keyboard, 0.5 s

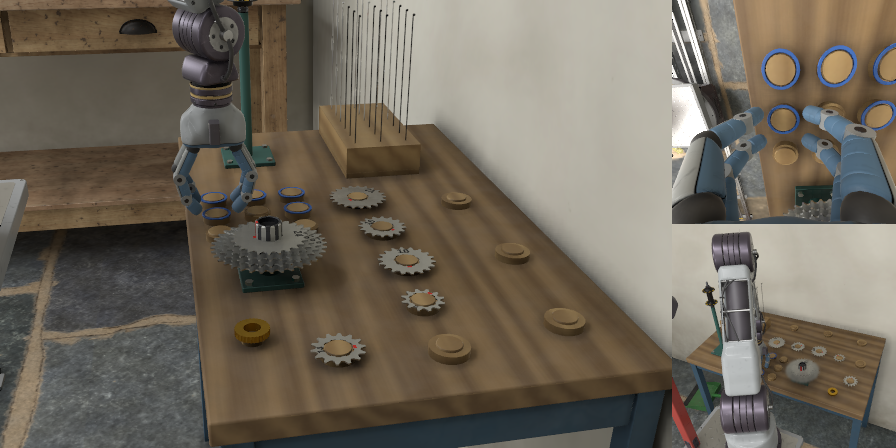R -172 483 1118, 0 100 0, 98 0 19, 43, tips 18 -30 147, 18 29 146, -18 29 147, -18 -29 146. Base. Camera 519, 1 42 91, 100 -1 0

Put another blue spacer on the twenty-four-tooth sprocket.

> f14
